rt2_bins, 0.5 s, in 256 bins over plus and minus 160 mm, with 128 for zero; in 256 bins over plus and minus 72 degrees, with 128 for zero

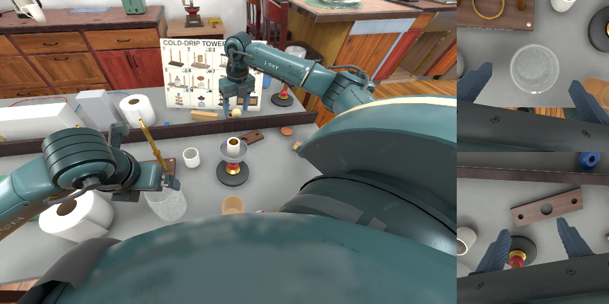R 482 -389 161, -1 0 -100, -23 -97 0, 66. L 361 -25 176, 26 -20 -94, -63 -78 -1, 110. Base. Head -38 50. Camera 90 -47 540, 51 -39 -77, -61 -79 0

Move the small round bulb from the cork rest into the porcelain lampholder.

0 185 77 98 129 128 127 103 128 128 128 128 128 128 1 128 128 128 128 128
